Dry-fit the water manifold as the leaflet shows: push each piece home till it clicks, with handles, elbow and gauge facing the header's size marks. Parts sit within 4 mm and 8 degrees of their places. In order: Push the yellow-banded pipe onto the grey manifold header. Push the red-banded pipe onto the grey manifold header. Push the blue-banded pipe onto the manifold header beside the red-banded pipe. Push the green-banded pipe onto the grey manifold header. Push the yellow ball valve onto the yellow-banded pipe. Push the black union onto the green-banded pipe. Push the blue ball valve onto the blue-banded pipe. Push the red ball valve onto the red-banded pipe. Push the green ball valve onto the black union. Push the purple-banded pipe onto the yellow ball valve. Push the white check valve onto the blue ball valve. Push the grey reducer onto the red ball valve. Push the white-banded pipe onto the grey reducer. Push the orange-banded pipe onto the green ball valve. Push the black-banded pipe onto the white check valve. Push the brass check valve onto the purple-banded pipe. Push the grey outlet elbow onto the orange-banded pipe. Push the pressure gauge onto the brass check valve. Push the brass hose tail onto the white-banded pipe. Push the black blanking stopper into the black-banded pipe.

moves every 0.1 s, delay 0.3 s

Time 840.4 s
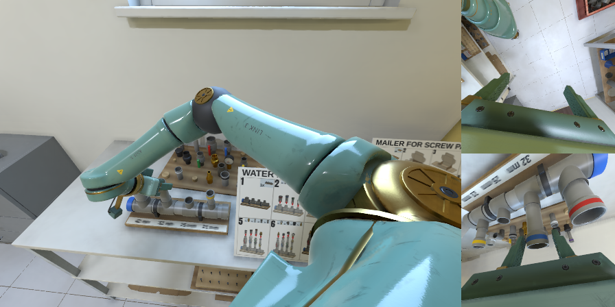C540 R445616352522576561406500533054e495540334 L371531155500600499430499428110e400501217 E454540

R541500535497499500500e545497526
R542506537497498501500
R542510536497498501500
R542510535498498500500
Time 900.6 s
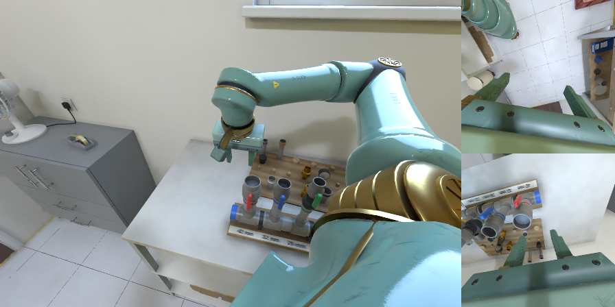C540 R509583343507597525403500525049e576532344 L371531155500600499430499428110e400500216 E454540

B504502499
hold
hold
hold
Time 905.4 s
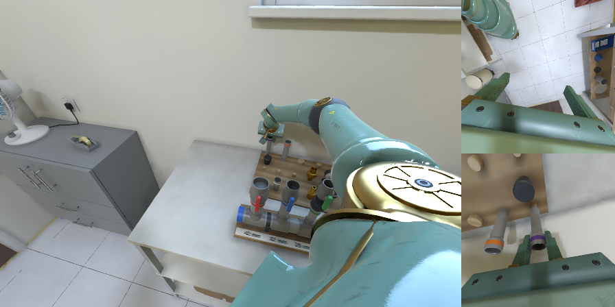C540 R551628435515588545405500532028e565550348 L371531155500600499430499428110e400500216 E454540

R467475462499497500500
R467475461499498500500
R467475461499498500500
R467475462499498500500
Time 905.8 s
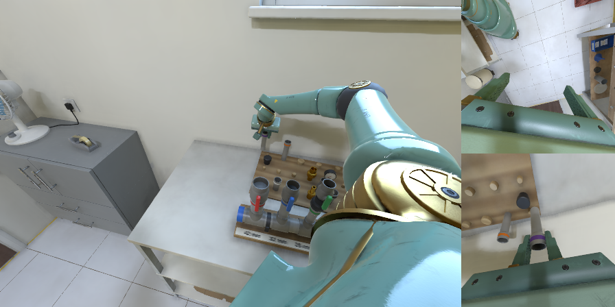C540 R538615421513588546404500528028e576542345 L371531155500600499430499428110e400500217 E454540

R467475462500497500500
R466475461500497500500
R466475461499497500500e491488504
R467475462e487486506
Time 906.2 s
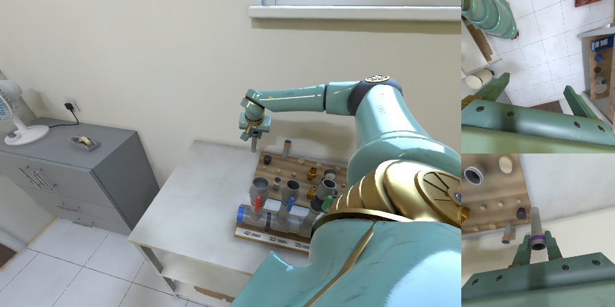C540 R525604405511588546403500525028e579539344 L371531155500600499430499428110e400500217 E454540

R467474461499498500500e483485506 Le501500500
R467476462499497499500
R467475462499497499500
R466474461500497500500
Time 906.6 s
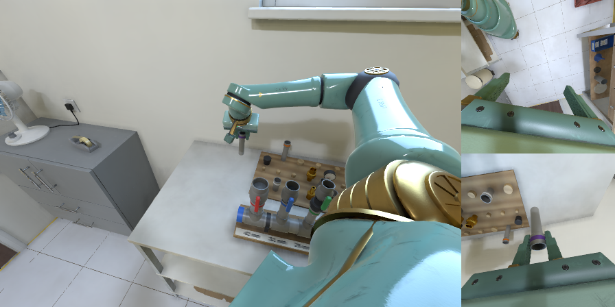C540 R510594388509588546402499521028e574534345 L371531155500600499430499428110e400501217 E454540

R467475461500497500500
R467475461499497500500
R466474462499498500500
R467475462499498500500
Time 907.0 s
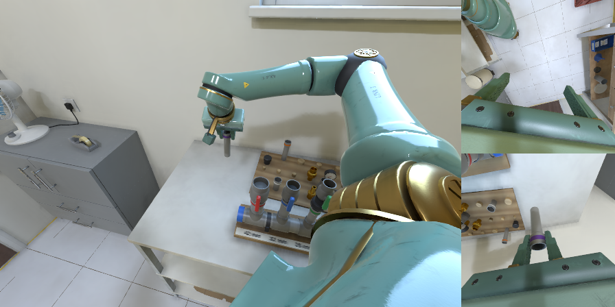C540 R496583372508588547401500517028e564527348 L371531155500600499430499428110e400500217 E454540

R467475462499497500500
R467475462500497500500
R472479467500498500500
R478484474499498500500
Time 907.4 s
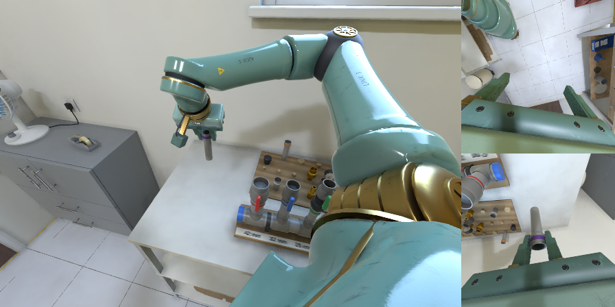C540 R482572356506588547401500513028e549518348 L371531155500600499430499428110e400500217 E454540

R488491486
hold
hold
hold
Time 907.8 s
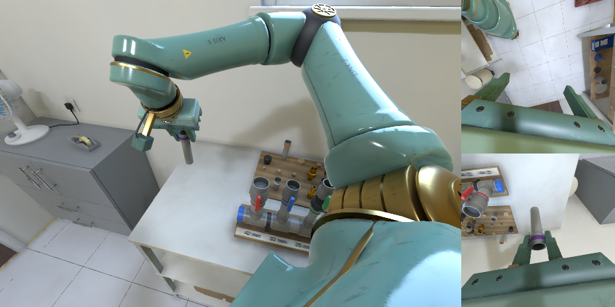C540 R473565345505588547401500511028e538512346 L371531155500600499430499428110e401500217 E454540

R500500499
B497498499
B492495498
B486490497
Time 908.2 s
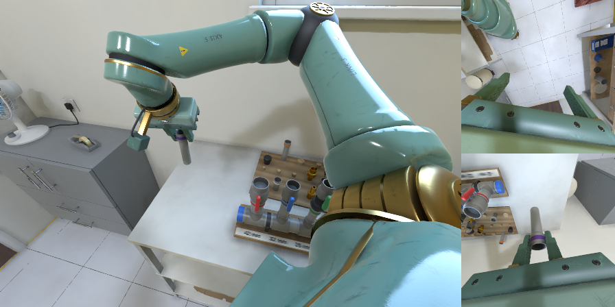C540 R473565345505588546401500510028e537512346 L371531155500600499430499428110e400500217 E454540

B480486495
B474483493
B469480492
B464476492
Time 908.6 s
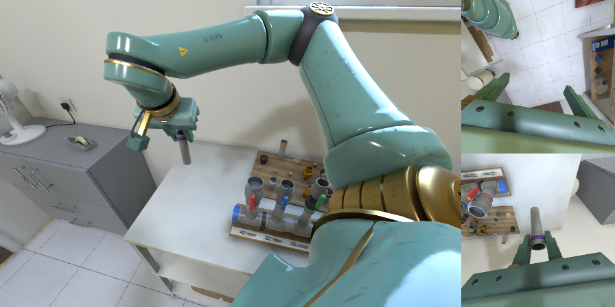C540 R473565345505588546401500510028e538512346 L371531155500600499430500428110e401500216 E454540

B461474491
R502499500 B458472490
B454470489
B452468488
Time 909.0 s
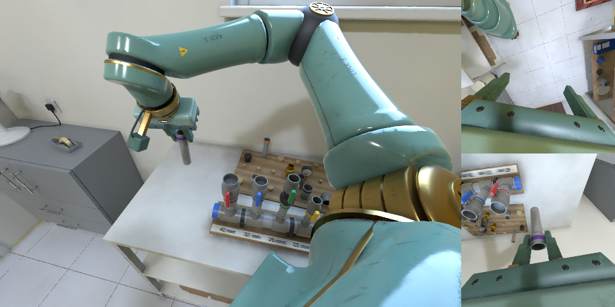C540 R473565345505588546401500510028e537512346 L371531155500600499430500428110e400500217 E454540

B451467488
B451468488
B451468488
B453469488
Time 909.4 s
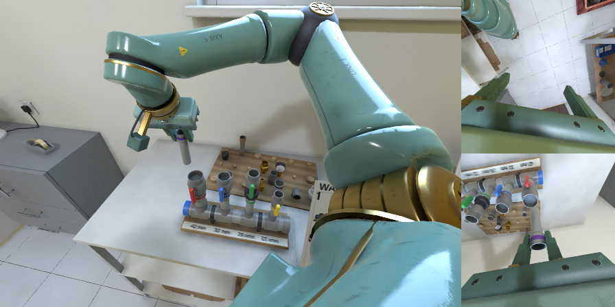C540 R473565345505588546401500510028e537512346 L371531155500600499430499428110e400500217 E454540

B455470489
B458472490
B461475491
B466478492
